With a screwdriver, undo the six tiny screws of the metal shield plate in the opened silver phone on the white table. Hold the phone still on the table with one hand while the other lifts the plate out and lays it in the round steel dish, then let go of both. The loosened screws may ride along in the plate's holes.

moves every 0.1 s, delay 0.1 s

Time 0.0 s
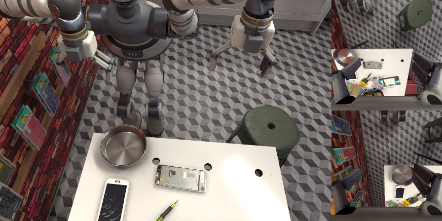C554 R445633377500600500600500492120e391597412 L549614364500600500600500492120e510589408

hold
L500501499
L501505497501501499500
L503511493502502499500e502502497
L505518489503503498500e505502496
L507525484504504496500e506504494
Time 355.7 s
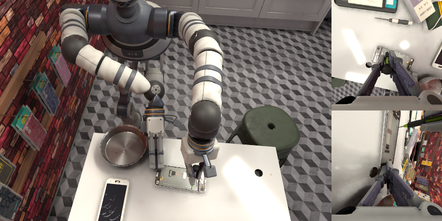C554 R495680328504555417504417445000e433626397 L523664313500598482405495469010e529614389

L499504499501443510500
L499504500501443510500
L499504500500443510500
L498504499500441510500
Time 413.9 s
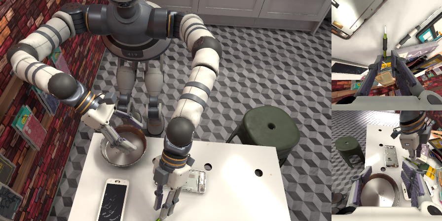C554 R479653337574562474478485404076e389634396 L501672293482583446574475438022e532618388

L506499507507485510500
L506500507508485510500
L507500507508485510500
L507499506508485510500
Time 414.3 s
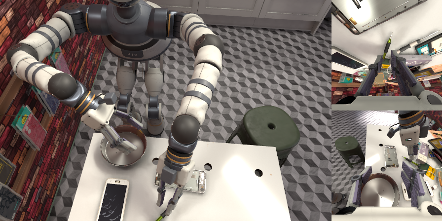C554 R479653337574562474478485404076e389634396 L503671296481585451587490451021e533617389

L507499507508484511500
L506500507508484511500
L506500507508485510500
L506499507508485510500
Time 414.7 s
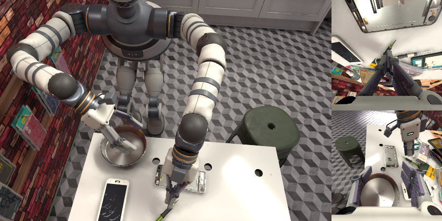C554 R479653337574562474478485404076e389634396 L506671299479587456596509472000e535616389

L506499507508485510500
L507500507507485510500
L507500506507485510500
L506500507508485511500
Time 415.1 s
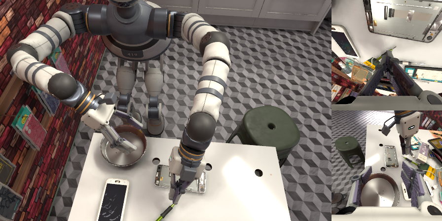C554 R479653337574562474478485404076e389634396 L509671301475588460597525495000e537616390

L506499507508485511500
L507499507508485510500
L506499506508486510500
L506500506508485510500
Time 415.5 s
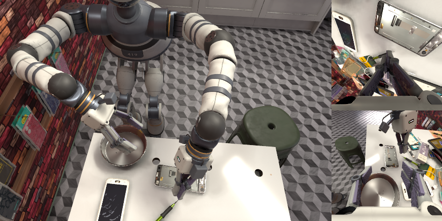C554 R479653337574562474478485404076e389634396 L512670304469588464589540522000e541615391

L507500507508485510500
L506499507508485510500
L506500506509485510500
L506501504509486510500e508506501
